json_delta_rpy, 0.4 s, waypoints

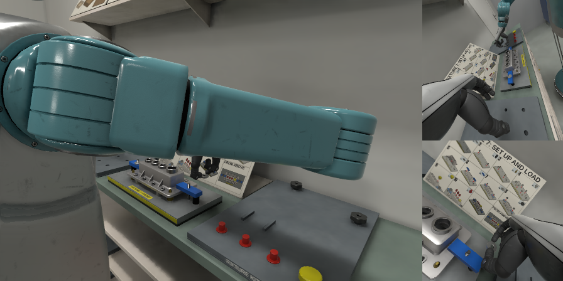R 444 -136 90, 2 14 -99, 98 -18 0, 9, tips 18 30 107, 18 63 108, 6 44 65. L 476 348 206, 0 0 -100, -40 92 0, 65, tips 15 -7 125, 21 -87 125, 4 -87 125. Base. Camera -76 -456 355, 84 49 -25, 51 -86 4

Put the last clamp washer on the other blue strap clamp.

{"right": {"position": {"x": -18.2, "y": 35.7, "z": -6.7}, "rotation": {"roll": 0.8, "pitch": -0.3, "yaw": -1.6}, "grip": 0.05, "thumb": {"thumb_x": -0.7, "thumb_y": 1.3, "thumb_z": -1.4}, "index": {"index_x": 0.0, "index_y": -5.0, "index_z": -3.0}, "middle": {"middle_x": 0.0, "middle_y": 0.1, "middle_z": 0.0}}, "left": {"position": {"x": -0.3, "y": 0.1, "z": 0.1}, "grip": 0.67, "thumb": {"thumb_x": -0.1, "thumb_y": 0.1, "thumb_z": 0.0}, "index": {"index_x": 0.0, "index_y": -0.6, "index_z": 0.0}, "middle": {"middle_x": 0.0, "middle_y": -0.4, "middle_z": 0.0}}, "base": {"forward": 0.0, "left": 0.1, "turn_left": 0.0}}
